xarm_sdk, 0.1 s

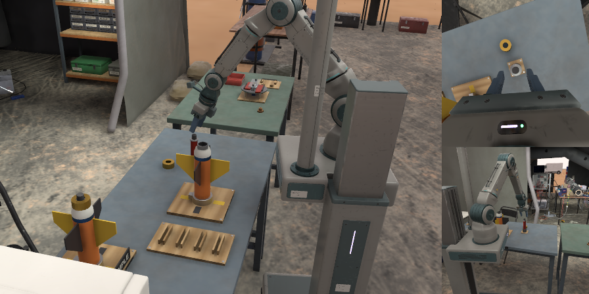R 280 526 951, 14 33 -93, 92 -39 0, 49. Base. Camera -1269 368 1685, 88 3 -47, 5 -100 3
arm.set_servo_cartesian([279.6, 526.1, 951.0, -179.8, -21.2, 67.2])
arm.set_gripper_position(378)
base.move(0.0, 0.0, 0.0)

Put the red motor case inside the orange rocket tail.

arm.set_servo_cartesian([281.0, 529.6, 936.8, -179.8, -21.2, 67.2])
